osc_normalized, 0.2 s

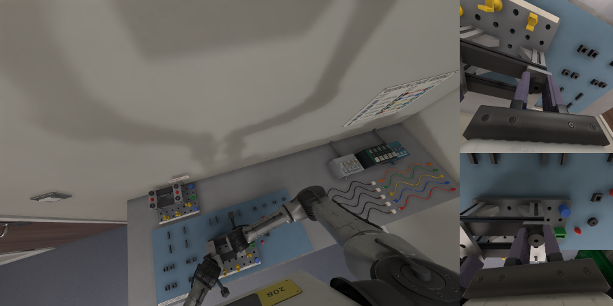R 161 -37 143, 0 -1 -100, 18 -98 1, 25. L 94 104 144, 0 0 -100, -16 99 0, 24. Base. Camera 218 -18 1011, 41 -13 -90, -30 -95 0

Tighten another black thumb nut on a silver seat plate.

[0.000, 0.000, 0.000, -0.001, -0.004, -0.632, 1.00, 0.002, -0.002, 0.000, -0.001, -0.002, -0.629, 1.00, 0.000, 0.000, 0.000]
